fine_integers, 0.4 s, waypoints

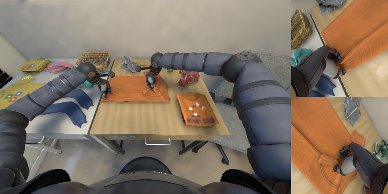R 601 -36 826, -31 -11 -94, 89 31 -33, 38, tips 15 20 124, 21 73 126, 4 73 126, -12 73 121, -28 74 109. L 529 247 826, -34 0 -94, -94 0 34, 38, tips 15 -20 124, 21 -73 125, 4 -72 125, -12 -72 122, -27 -74 109. Base. Head 0 52. Camera 125 0 1326, 61 0 -79, 0 -100 0
60058,-3598,82570,-16850,-23832,4123,3764,1518,2032,12437,2075,7304,12560,395,7289,12557,-1238,7291,12129,-2756,7442,10923,52944,24671,82552,20276,-20379,-3614,3783,1506,-2004,12435,2096,-7333,12519,389,-7241,12497,-1237,-7239,12188,-2723,-7435,10921,0,0,0,9,9085

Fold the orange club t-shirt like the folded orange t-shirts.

60456,-3479,82723,-16841,-23845,4125,3644,1532,2114,12444,2078,7288,12564,390,7252,12560,-1284,7381,12166,-2739,7530,10906,53430,24628,82599,20274,-20389,-3611,3708,1506,-2084,12410,2099,-7265,12592,393,-7250,12494,-1251,-7286,12206,-2693,-7430,10963,4,0,2,-9,9080
